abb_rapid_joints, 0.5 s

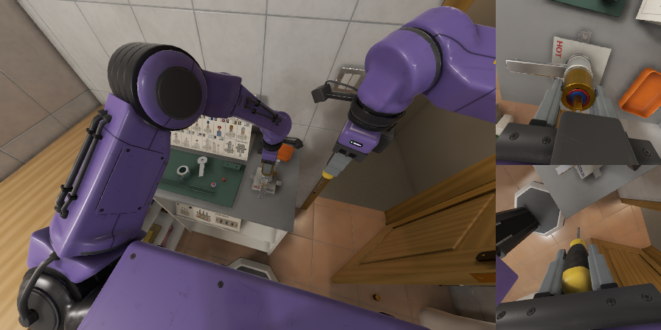R joints 145 40 67 114 98 108 -40, 376 -118 358, 0 0 -100, 94 -33 0, 30. L joints 134 -12 24 89 1 -53 139, 508 32 118, 0 0 -100, 100 0 0, 45. Torso joints 798. Base. Head 14 54. Camera 120 17 654, 56 14 -81, 25 -97 0
T_ROB_R: MoveAbsJ [145.2,40.0,66.8,114.3,98.4,107.9,-40.1], vmax, fine, tool0;
T_ROB_R: g_MoveTo 30.0;
T_ROB_L: MoveAbsJ [134.0,-11.8,24.3,88.6,0.8,-53.2,138.8], vmax, fine, tool0;
T_ROB_L: g_MoveTo 44.7;
Set_torso [798.1];
Set_base [0.0,0.0,0.0];
Set_head [14.2,54.5];

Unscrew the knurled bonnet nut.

T_ROB_R: MoveAbsJ [145.2,40.0,66.9,114.3,98.4,108.0,-40.1], vmax, fine, tool0;
T_ROB_R: g_MoveTo 20.3;
T_ROB_L: MoveAbsJ [130.8,-5.3,30.4,88.8,-11.7,-55.8,109.5], vmax, fine, tool0;
T_ROB_L: g_MoveTo 59.7;
Set_base [-0.1,0.0,0.0];
Set_head [14.1,54.4];
